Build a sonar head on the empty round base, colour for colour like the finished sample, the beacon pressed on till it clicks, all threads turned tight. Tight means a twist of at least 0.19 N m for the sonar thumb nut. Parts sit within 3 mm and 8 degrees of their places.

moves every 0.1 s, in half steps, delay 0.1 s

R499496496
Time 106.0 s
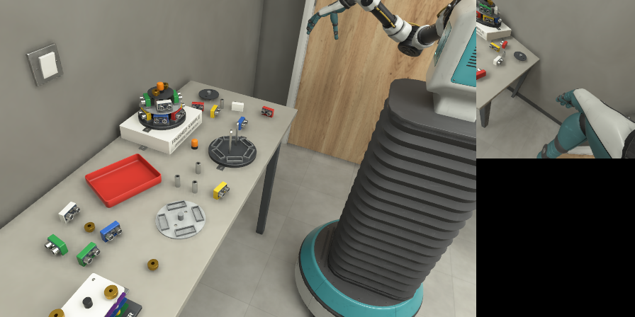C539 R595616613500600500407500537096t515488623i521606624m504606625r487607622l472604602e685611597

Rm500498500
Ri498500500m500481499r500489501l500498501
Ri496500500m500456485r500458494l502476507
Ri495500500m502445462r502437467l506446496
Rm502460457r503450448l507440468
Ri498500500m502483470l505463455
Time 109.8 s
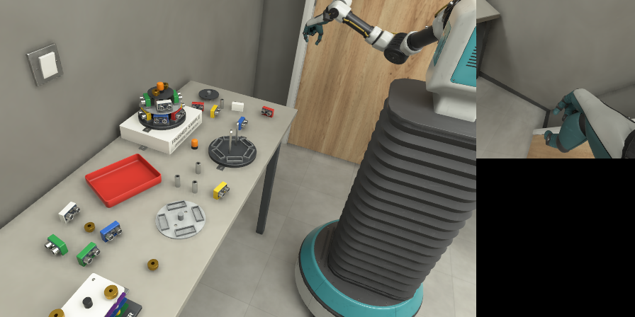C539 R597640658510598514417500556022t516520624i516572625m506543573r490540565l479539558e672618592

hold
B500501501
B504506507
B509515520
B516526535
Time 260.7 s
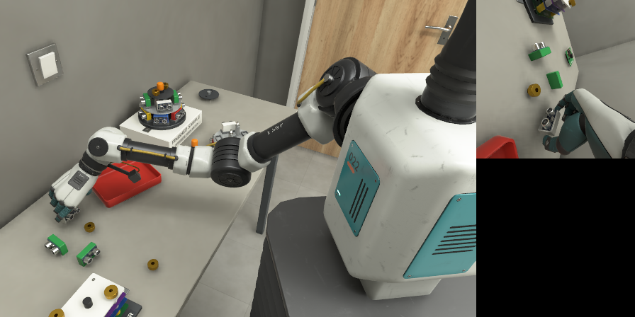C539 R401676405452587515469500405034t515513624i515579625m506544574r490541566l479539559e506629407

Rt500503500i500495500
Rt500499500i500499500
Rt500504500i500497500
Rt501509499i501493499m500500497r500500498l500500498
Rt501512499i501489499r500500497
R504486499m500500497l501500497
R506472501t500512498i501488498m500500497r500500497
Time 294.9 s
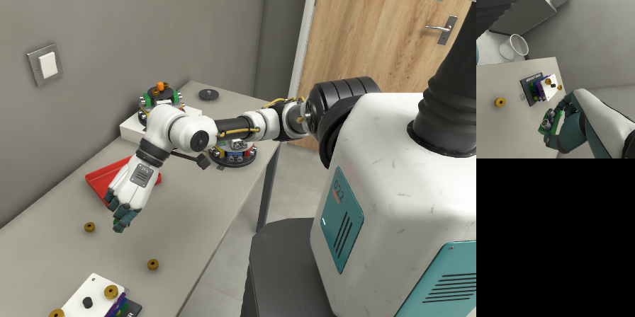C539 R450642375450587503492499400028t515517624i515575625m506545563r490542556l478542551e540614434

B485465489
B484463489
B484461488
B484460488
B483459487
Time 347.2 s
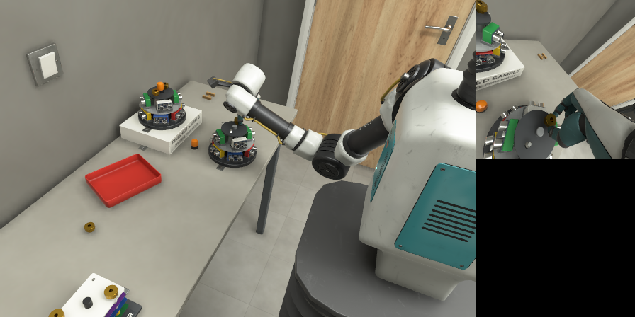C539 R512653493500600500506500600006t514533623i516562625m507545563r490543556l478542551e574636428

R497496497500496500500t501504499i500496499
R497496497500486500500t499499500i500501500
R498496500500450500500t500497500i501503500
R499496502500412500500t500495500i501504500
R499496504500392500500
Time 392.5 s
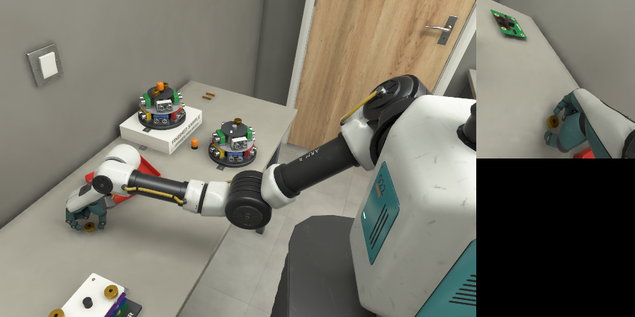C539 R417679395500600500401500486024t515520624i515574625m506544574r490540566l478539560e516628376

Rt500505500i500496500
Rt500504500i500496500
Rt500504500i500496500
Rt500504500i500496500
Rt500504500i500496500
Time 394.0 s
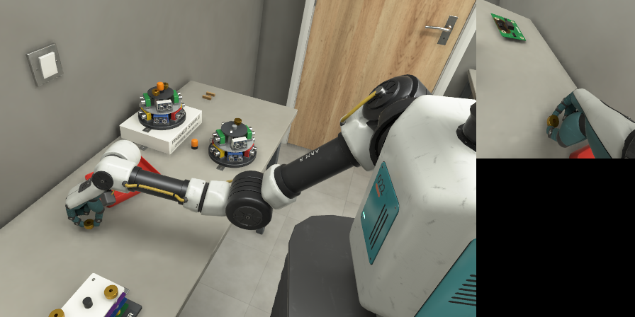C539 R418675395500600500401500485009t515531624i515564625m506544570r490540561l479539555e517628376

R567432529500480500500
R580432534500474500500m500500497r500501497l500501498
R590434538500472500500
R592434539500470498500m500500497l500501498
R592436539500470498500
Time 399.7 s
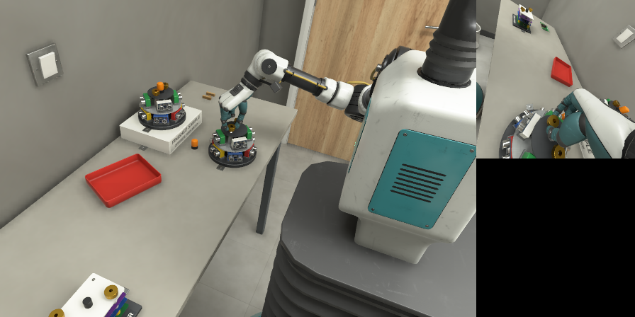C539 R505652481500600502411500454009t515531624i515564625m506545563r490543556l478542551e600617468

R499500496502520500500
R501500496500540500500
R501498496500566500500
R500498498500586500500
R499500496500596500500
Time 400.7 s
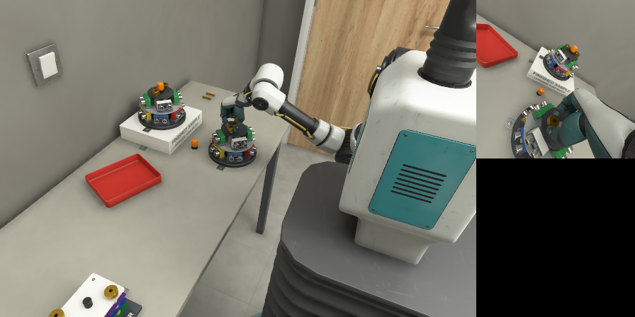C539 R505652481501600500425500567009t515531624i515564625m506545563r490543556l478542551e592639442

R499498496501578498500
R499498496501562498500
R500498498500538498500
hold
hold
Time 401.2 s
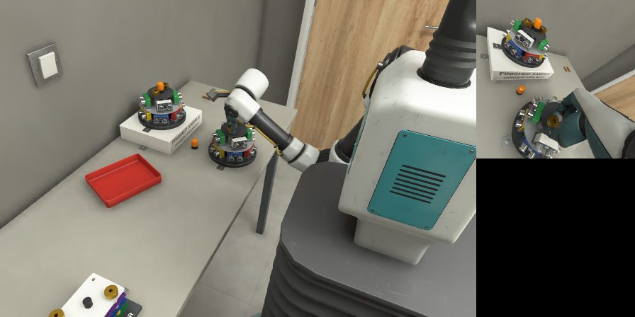C539 R505652481502600499470501595009t515531624i515564625m506545563r490543556l478542551e572645424

hold
R500498498500498500500t501506499i500495499
R499498496500488500500t499500500i500499500
R499498496500454502500t500498500i500502500
R499498494501418504500t500496500i500503500
R499496494501400504500
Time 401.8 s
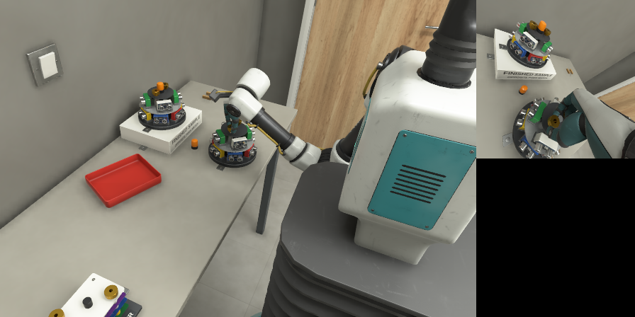C539 R505652480502600500458501591011t514529624i515566625m506545563r490543556l478542551e575645426

R500494492499396502500
R500494492498398500500t500498500m500499504r500498504l500499503
R500494492498398500500m500499506r500499503
R502496493499400502500m500500506r500498507l501498506
R503496497499400502500m500498505r500500504
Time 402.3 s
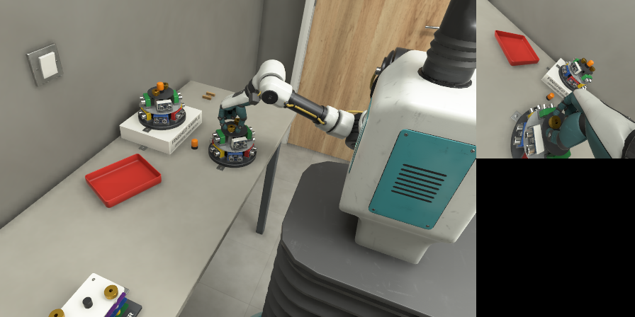C539 R505652479501600501403501523015t514526624i515568625m506544566r490542558l478541553e602629455

R504496499498402500500t501499500m500498504r500500504l500500503
R502494501498402500500m500499503r500500502l500500502
R500494502498400500500m500500502r500500502
R500494500499420502500m500501502
R499494496499458502500r500499501l501500501
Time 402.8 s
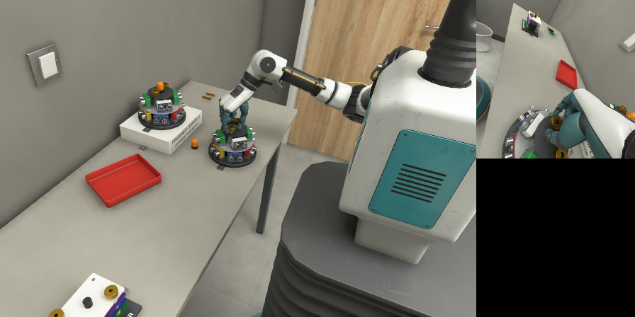C539 R506652480500600500425500433016t515525624i515568625m507542572r490541564l478539559e592619467

R501496498r500499501
Rm500501501
R501496498500500500500r500500501
Rt500505500i500495500r500500501
R500498498500502500500
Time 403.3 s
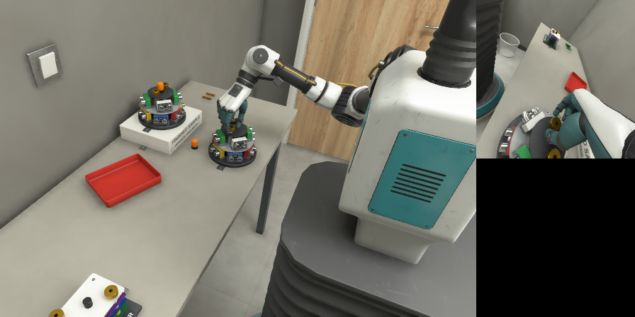C539 R507652480500600500433500426016t515525624i515568625m507543574r490540566l479539559e591619467

R500498498500506500500t500505500i500495500
R500498498502506500500t500504500i501495500
R500496498502506500500t499500500i500497500
R500498498500506500500t500504499i501495499r500500499
R500498498500512500500t500509497i501492497m500500497r500500497l500500497
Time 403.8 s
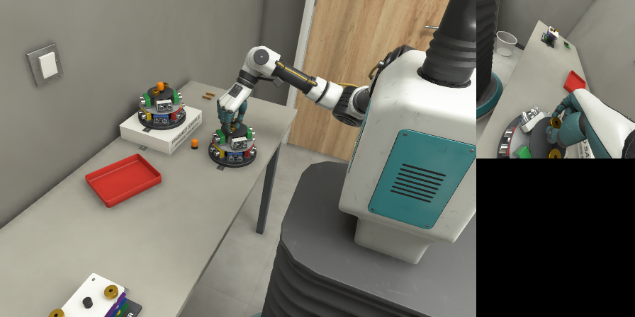C539 R506652479500600500430500428009t515529625i515563626m507543574r490540566l479539559e592619467

R500498498500542500500t501510497i501491497l501500497
R499498496500576500500t501511497i501490497m500500497r500500497
R497496497500592500500t501511497i501489497m500500497r500500497l501501498
R495496497500598500500t501512497i502487496m500500497l500500498
R494498499502598500500t501513496i502485495m500500497r500500497l500500498
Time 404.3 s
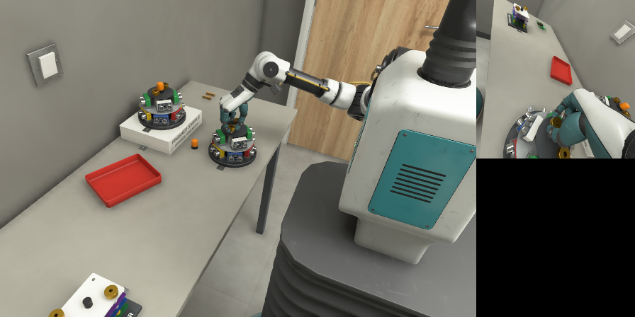C539 R506652479500600500406500466006t515532624i515562625m507544570r490540562l479540556e603616467

R494498499502600500500t502514496i503483494m500500497l500500498
R494496501502602500500m500500497r500501497l500501498
R495496503502602500500t502515495m500500497l500501498
R495496503502602500500m500500497r500501498l500501498
R497496505502602500500
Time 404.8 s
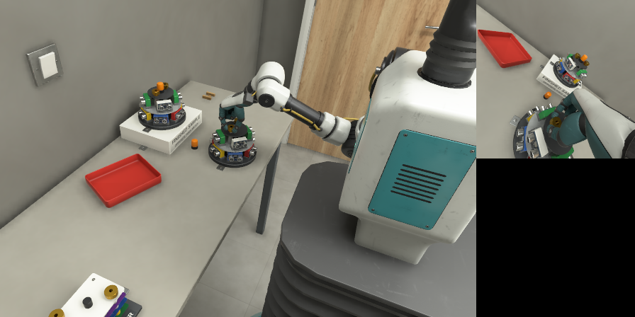C539 R504652479500600499415500553005t515533624i517561625m507544565r490541558l478540553e594638444

R499498504501608498500m500501498r500501498l500501499
R501498506501610498500
R501496504503606497500
R503496503503572497500
hold
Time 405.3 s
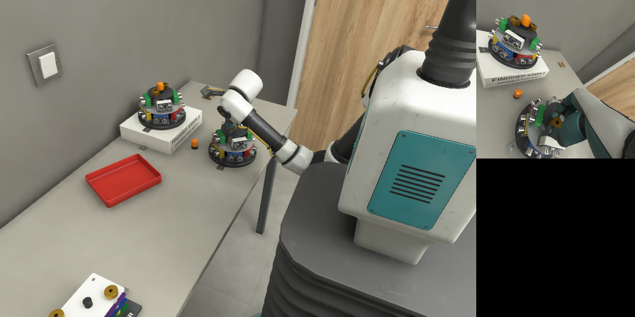C539 R503652480499600499492501600005t515533624i517561625m507545563r490542556l478542551e565644420

Rt504514495r499501500
hold
hold
Rt501508498i501491497
R503496497500488500500t499501500i500499500
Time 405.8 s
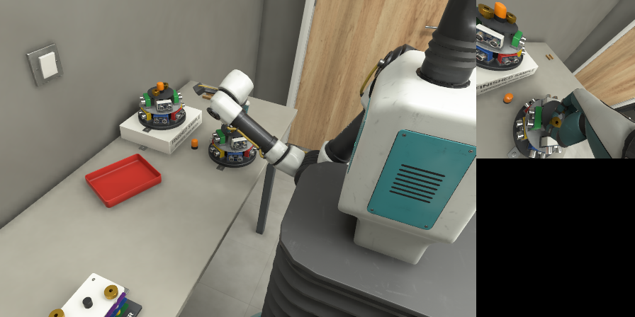C539 R504652481500600500505500600005t517533624i517561625m507545562r489543556l478542551e562643419

R503496495500450500500t499498500i500502500
R503498495500410500500t499496500i500503500
R505496495500390500500t499494500i500505500m500499502r500499501l500499501
R504494493502386501500t498494500i499505499m500499506r501498504l501498503
R502494493500390502500i499504500m499500507r500499503l501497504
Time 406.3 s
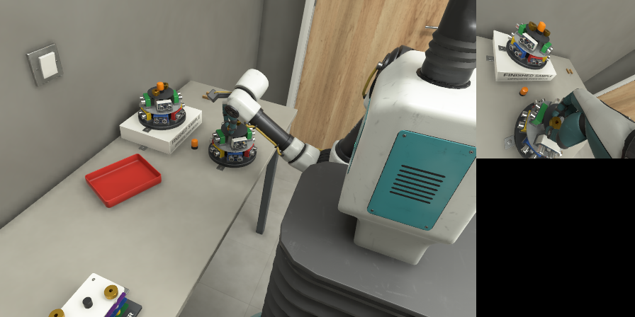C539 R504653480501600499456501590012t516528624i517566626m507544563r489542556l478542551e575645426

R502496491500394502500i499501500m499500506r500499507l501499505
R504494491500396502500m500500506
R504494491498394500500m500500502l500500503
R504494493498396500500m500500502r500500502
R503494495499398502500m500500502l500500502
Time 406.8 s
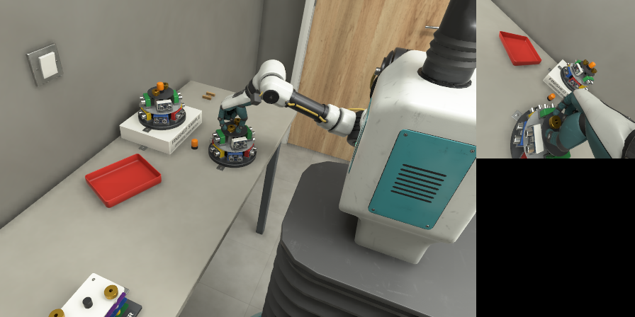C539 R505653479501600501402501519017t515524624i515569625m506544572r490540564l479539558e603627457

R501494498499402502500r500500501
R500494500499402502500
R502494500499402502500
R501492498499428502500
R499494496498464500500
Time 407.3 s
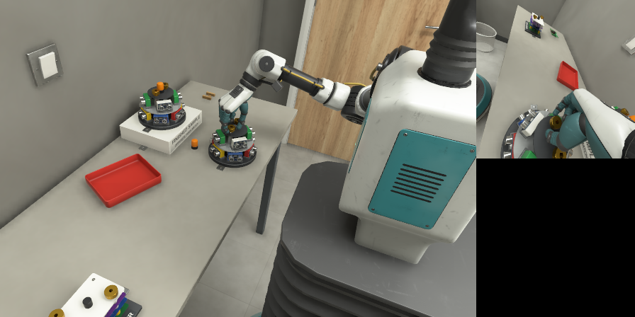C539 R506653480501600501422501437017t515524624i515569625m506543574r490540566l478539559e595618467

hold
R501496498
hold
Rt500507500i500495500
R500498498500504500500t500510500
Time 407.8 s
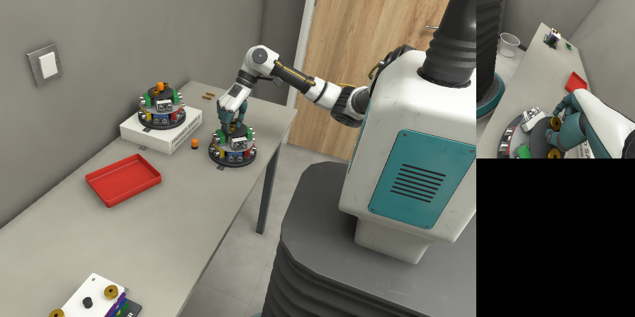C539 R506652480500600500433500426017t515524624i515569625m506543574r490540566l478539559e590619467

R500498498500506500500t500506500i500495500
R499496496500506500500t500498500i500495500
R499496496500506502500t500500499i500499500
R500496498500506502500t501506498i501495498m500500499r500500499l501500499
R500496498500516500500t501510498i501494498m500500497r500500497l501500497
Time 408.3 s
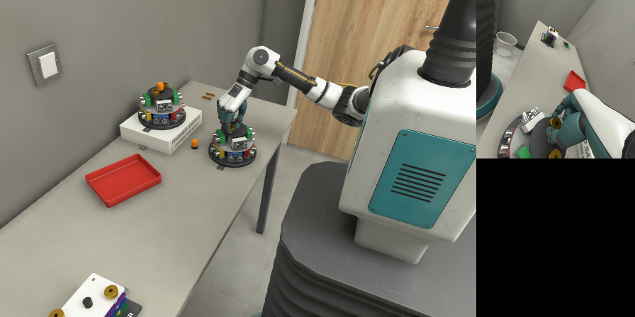C539 R506652479500600500430500428010t515529624i515563626m506544574r490540566l478539559e592619467

R499498496502550500500
R497498497502580500500t500507499m500500497r500500497l501500497
R497496495500594500500t501508498i501493498m500500497r500500497
R495496497500596500500t502509498i501491497m500500497l501500498
R493498498500600500500i501490497m500500497r500500497l500500498
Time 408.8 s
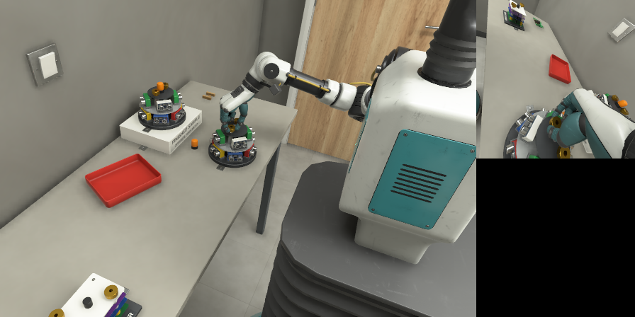C539 R506652479501600500403501478006t515532624i516563625m507544570r490540561l479539555e605619465

R492498500500602502500t502509498i501490497m500500497l500500498
R494498501502602501500t502511497i501489497m500500497r500501497l500500498
R494498501502602500500t501513496i501488496m500500497l500501498
R495498503501602498500t501515495i501485495m500500497r500501498
R497498505500606498500i502485495m500501498r500501499l500501499
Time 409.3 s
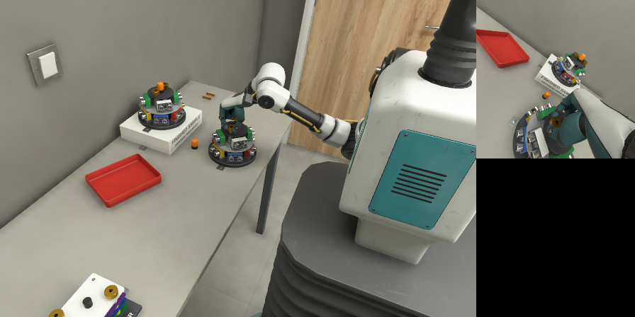C539 R504652479499600500416499555006t516533624i516562625m507544565r490541558l479540552e594638443

R499498504501606498500t501516495i502484495m500501498l500501499
R499498506501608498500i503484495r499501499l500501499
R501496504501600498500
R502496501501564498500
hold
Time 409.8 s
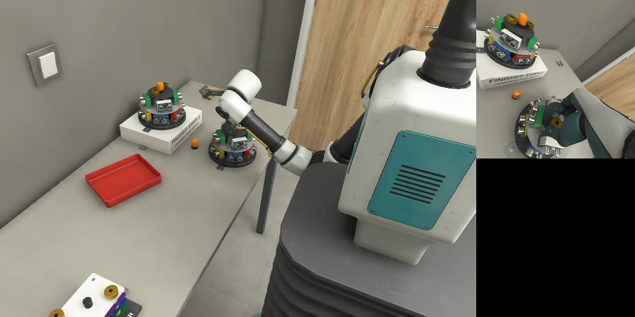C539 R503652480499600499494501600005t515533624i516561625m507545562r490542556l478541551e564644420

hold
hold
Rt502515495i501485495r500501500
Rt500507498i500493498
R503498497500486500500t500499500i501500500r500499500
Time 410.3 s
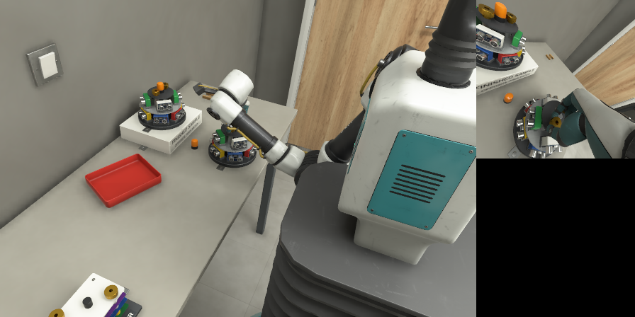C539 R503652481500600500506500600006t515533624i516561625m507545562r490542556l478541551e562643419

R503498497500448500500t500498500i501502500r500499500
R505498495500410500500t500496500i501504500
R504496493502392500500t499494500i499506500m500499503r500499502l500499502
R502494493502390501500t498494500m500499506r500499504l500499503
R502494493500390502500m500500507l501497504
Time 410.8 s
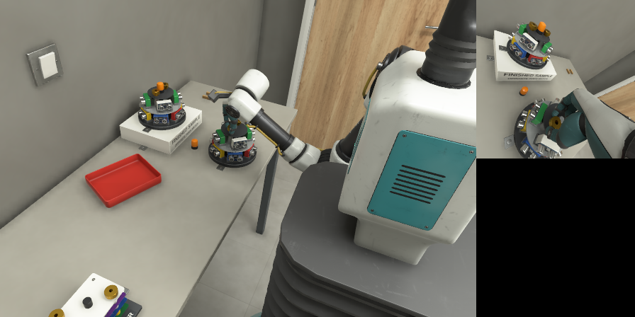C539 R504653480501600500456500590013t516528624i517566626m507545563r490541557l478541551e575645426

R502494491498392500500t500499500i499500500m500500506r500500506l501499505
R504496491498394500500m500500506
R504496491499394502500m500500502r500500504l500501503
R502494493499396502500m499500502l500500502
R501494496499402502500m499500502r500500502
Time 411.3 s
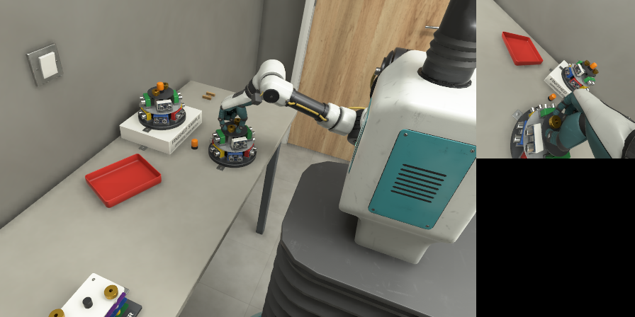C539 R506653479501600501401501516017t515525624i515569626m507544573r490541564l478539558e603627458

R501494498499404502500m500500502
R502494500498402500500l501500501
R502494500498402500500
R499494496499432502500
R499494496499470502500
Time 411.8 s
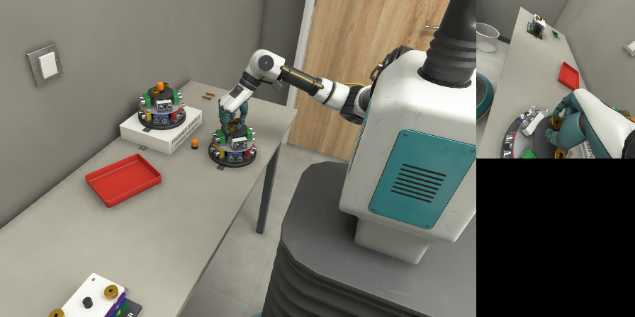C539 R506653480500600500428500431017t515525624i515569626m507544574r490541566l479539560e592619467

hold
hold
R501496498500500500500
Rt500509500i500494500
R500498498500502500500
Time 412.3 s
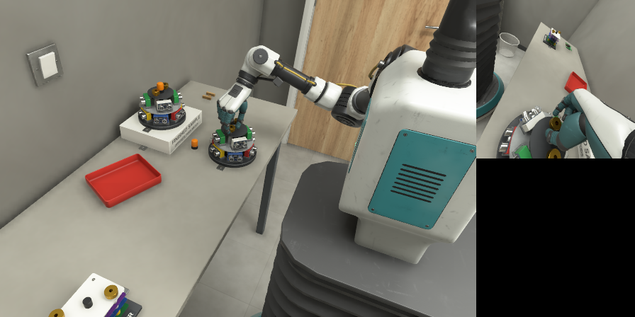C539 R506652480500600500433500426016t515525624i515568626m507544574r490541566l479539560e591619467

R500498498500506500500t500504500i500494500
R500496498500508500500i500497499
R500496498502506500500t500505498i501493498m500500499r500500499l500500499
R500498498502506500500t501512496i502488496m500500497r500500497l500500497
R500498498500520500500t501515495i502485495
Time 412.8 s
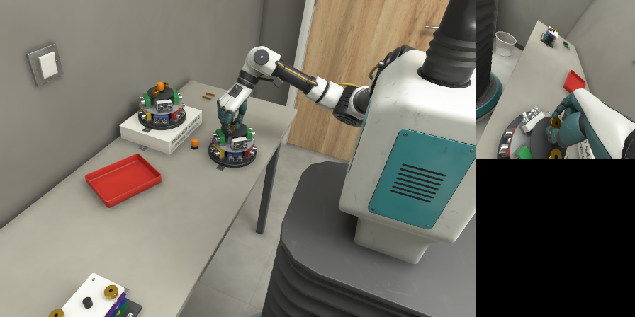C539 R506652480500600500430500428008t515530624i515563625m507544574r490541566l479539559e592619467

R499496496500552500500m500500497r500500497l501500497
R497496497500582500500t501515496i502486495m500500497r500500497
R495496497500596500500i503484495m500500497l501501498
R495496497500596500500t502515495m500500497r500500497l500500498
R493498498502598500500m500500497l500500498
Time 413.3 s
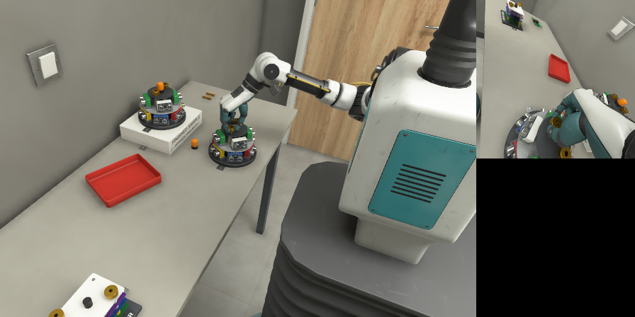C539 R506653479501600500404500471006t515532624i516562625m507544569r490540561l479540555e604617467

R494498499502600500500m500500497r500501497l500500498
R494496501502602501500
R494496501502604500500t503515495m500500497r500501498l500501498
R497496503502604500500
R497498503501606498500m500501498r500501498l500501499
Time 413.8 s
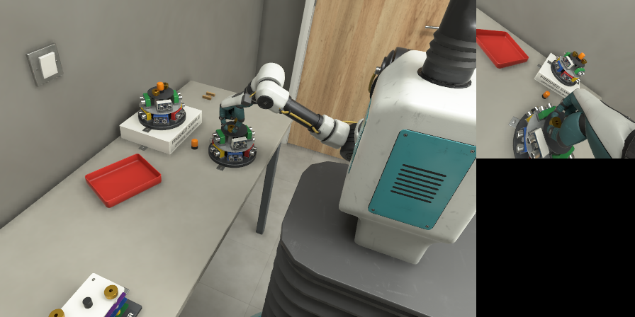C539 R504653479499600499417500556006t515532624i517561625m507544565r490541558l479540552e593639442

R499498504501608498500
R499498504501608498500
R501496504501598498500
R502496501501560498500
hold
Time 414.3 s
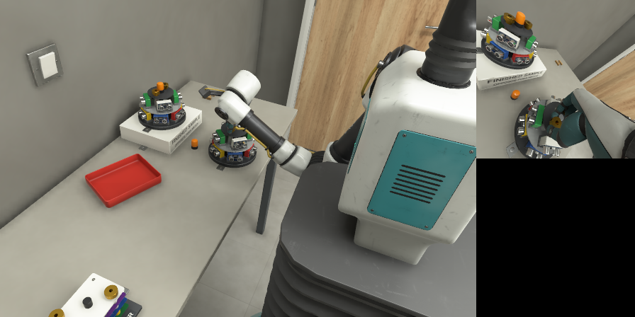C539 R503653481499600500496500600006t515532624i517561626m507545563r490542556l478541551e564644419

hold
R501496498500496498500t503514496i501486495r499501499l500501500
R501496498500486498500t501506498i500494498r500501500
R503498495500450500500t499500500i500501500r500499500l500499500
R504498493500412500500t499497500i500502500r500499500l500499500
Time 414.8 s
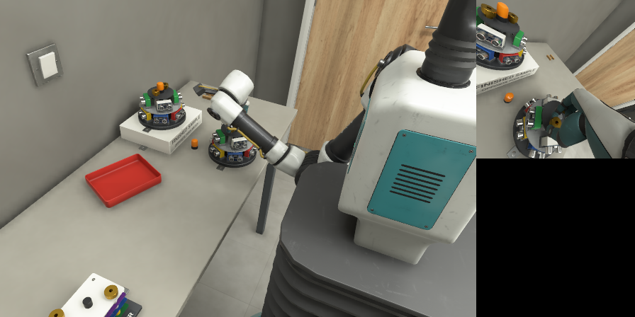C539 R504653481500600500502500600007t516532624i516561625m507545563r490543556l478542551e562644419

R504496493500392500500t499495500i501504500
R503496495500390500500t499493500i500505499m500499504r500499502l501499502
R503496495500390502500t499494500i500505499m500498507r500499506l501499505
R502496493500392502500t500498500i499503500m500498507r500499505l501499504
R504494491498394500500m499500506
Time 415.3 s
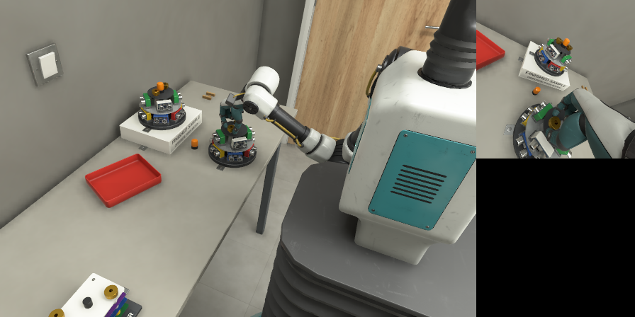C539 R505653480501600501425500567016t515525624i516568625m507544567r490541559l478540553e588642437

R504494491498394500500m499501504r500500502l500500502
R504496493498396500500m500500502r500500502
R503496497499400502500m500500502r500500502l500500502
R502494500497404503500r500500502l500500502
R500494502499402502500r500500502
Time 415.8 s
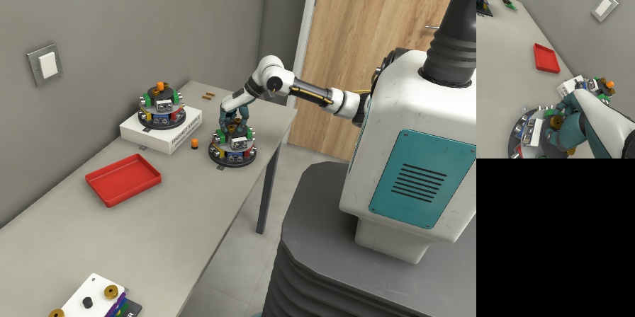C539 R506653479501600501402501481017t515525624i516570625m506543573r490540563l478540557e604619465

R500494502498402500500r500500502
R500494498498432500500l501500501
R499494496498470500500
hold
hold
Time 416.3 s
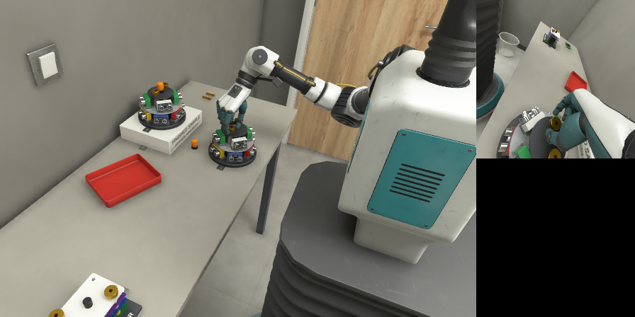C539 R506653480500600500433500426017t515525624i516570625m506543574r490540566l479539559e591619467

hold
R501498498500502500500t500508501i500491500
R500498498500506500500t500502500i500497499
R500496498500506500500t500508499i500491498m500500498r500500498l500500499
R500496498500506500500t500504500i500496500m500501500r500500501l500499500
